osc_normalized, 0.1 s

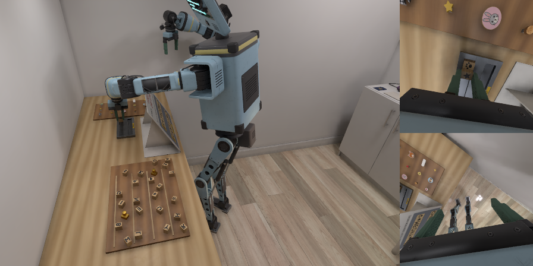R 480 -185 357, 0 0 -100, 0 -100 0, 110. L 551 287 42, 0 1 -100, -72 -69 0, 24. Base. Camera -521 1237 849, 39 -73 -56, -87 -49 2

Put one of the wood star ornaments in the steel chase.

[0.000, 0.000, 0.000, 0.000, 0.000, 0.000, -1.00, 0.000, 0.000, -0.021, 0.000, 0.000, 0.000, 0.67, 0.000, 0.000, 0.000]
